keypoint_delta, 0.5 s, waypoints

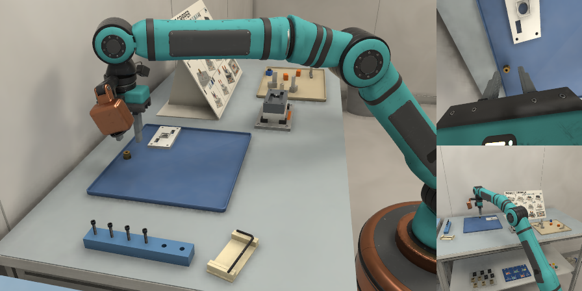R -218 433 837, 0 100 1, 98 0 -20, 38. Camera 495, -1 48 87, 100 2 0

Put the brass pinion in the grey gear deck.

R489527494500501500500501500
